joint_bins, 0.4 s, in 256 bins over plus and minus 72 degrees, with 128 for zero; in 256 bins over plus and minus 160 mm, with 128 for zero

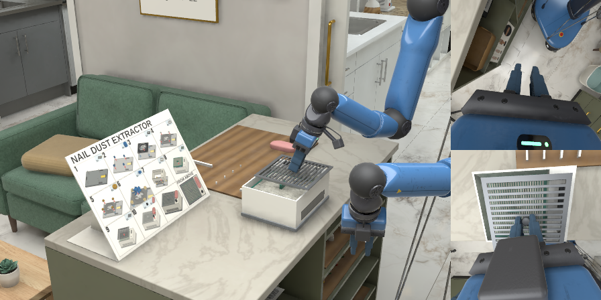R joints -5 7 114 -17 -109 50, 499 -243 144, 21 -27 -94, -79 -61 0, 17. L joints -3 31 71 15 -113 58, 570 136 104, -21 -23 -95, -76 65 1, 22. Torso joints 792. Base. Camera 1370 1003 864, -42 -81 -40, -89 47 -2

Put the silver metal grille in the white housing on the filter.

128 130 126 128 128 128 21 128 128 128 128 128 128 59 128 128 128 128
